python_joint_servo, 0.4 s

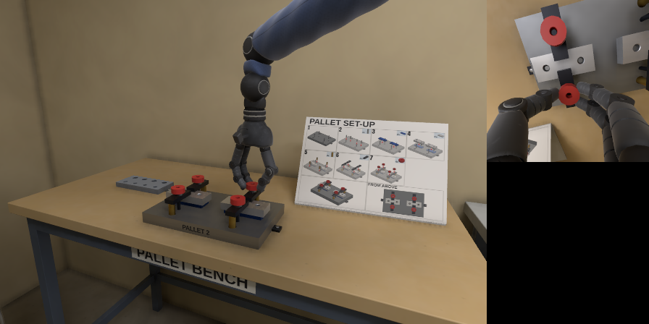R joints 84 70 -102 113 -74 -9 75, 607 -493 963, 1 0 -100, 55 83 0, 27, tips 0 -26 176, 15 24 178, -15 24 178. Torso joints 870. Base. Camera -187 -543 1239, 96 10 -26, 10 -99 1
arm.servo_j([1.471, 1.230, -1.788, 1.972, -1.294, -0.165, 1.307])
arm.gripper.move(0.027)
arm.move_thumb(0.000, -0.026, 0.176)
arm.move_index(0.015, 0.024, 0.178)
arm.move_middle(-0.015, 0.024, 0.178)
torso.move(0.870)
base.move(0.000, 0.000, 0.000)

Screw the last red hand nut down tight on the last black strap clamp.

arm.servo_j([1.460, 1.229, -1.767, 1.972, -1.311, -0.158, 2.107])
arm.gripper.move(0.013)
arm.move_thumb(0.000, -0.011, 0.171)
arm.move_index(0.015, 0.012, 0.174)
arm.move_middle(-0.015, 0.012, 0.174)
torso.move(0.867)
